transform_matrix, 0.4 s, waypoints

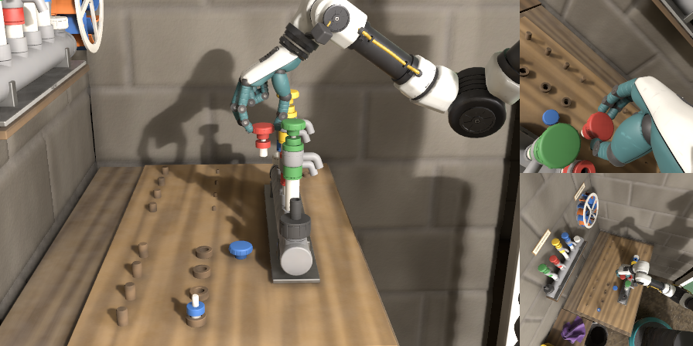R 524 -369 248, 0 0 -100, 100 7 0, 35, tips 15 21 124, 24 71 125, 6 71 125, -10 42 56, -22 41 51. Base. Camera 562 765 552, -3 -94 -33, -100 3 0
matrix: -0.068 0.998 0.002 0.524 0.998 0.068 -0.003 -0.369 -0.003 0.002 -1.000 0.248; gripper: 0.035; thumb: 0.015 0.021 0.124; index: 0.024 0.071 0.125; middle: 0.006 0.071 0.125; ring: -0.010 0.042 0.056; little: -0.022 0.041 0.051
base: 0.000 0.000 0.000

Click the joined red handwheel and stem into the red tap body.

matrix: -0.083 0.997 0.000 0.473 0.997 0.083 -0.001 -0.401 -0.001 0.000 -1.000 0.254; gripper: 0.020; thumb: 0.016 0.038 0.120; index: 0.023 0.062 0.123; middle: 0.006 0.062 0.123; little: -0.021 0.041 0.052
